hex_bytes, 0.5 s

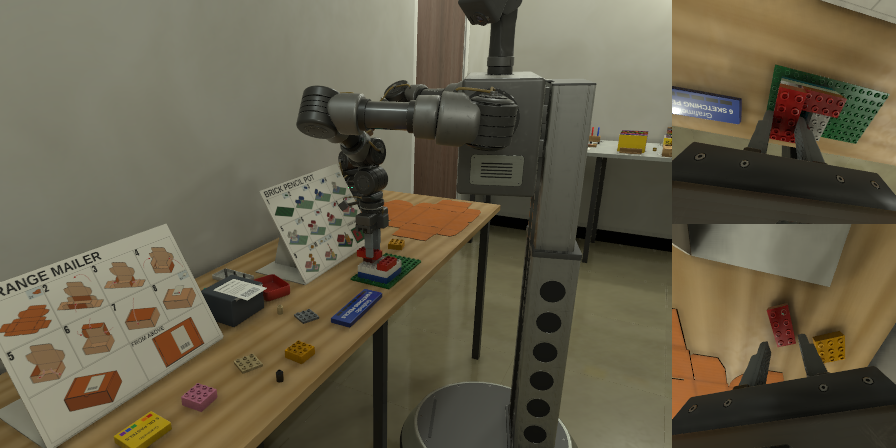R 44 574 1817, -1 100 0, -99 -1 13, 39. L 92 539 1340, 2 100 -1, 54 0 84, 30. Base. Camera 633, -1 32 95, 100 3 0

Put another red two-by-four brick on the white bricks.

800800800800800800A478057EC89B800800800FF3800800800
